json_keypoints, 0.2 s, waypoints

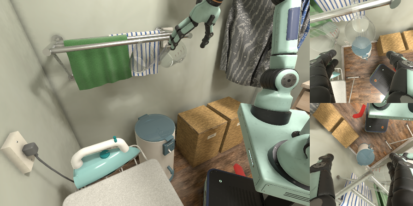R 432 -310 1390, 0 0 -100, 0 100 0, 152, tips 0 -92 177, 15 90 178, -15 90 178. L 507 -73 1309, 43 -34 -83, -75 -66 -11, 143, tips 0 84 176, 15 -81 178, -15 -82 178. Camera 423 614 1425, 30 -79 -53, -94 -33 -4
{"right": {"points": [431.7, -310.3, 1509.6, 431.6, -396.3, 1389.5, 431.7, -224.0, 1389.7], "thumb": [0.0, -91.8, 176.7], "index": [15.2, 90.1, 178.2], "middle": [-15.2, 90.1, 178.2]}, "left": {"points": [455.6, -31.4, 1409.1, 446.7, -126.0, 1299.7, 567.9, -19.2, 1318.3], "thumb": [0.0, 83.5, 176.2], "index": [15.2, -81.3, 177.9], "middle": [-15.2, -82.0, 177.7]}}

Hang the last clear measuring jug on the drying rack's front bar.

{"right": {"points": [432.0, -310.5, 1509.6, 431.9, -396.6, 1389.5, 432.1, -224.3, 1389.6]}, "left": {"points": [452.4, -28.3, 1411.1, 441.8, -120.7, 1300.2, 563.8, -15.9, 1319.4], "thumb": [0.0, 83.4, 176.3], "middle": [-15.2, -81.9, 177.8]}}
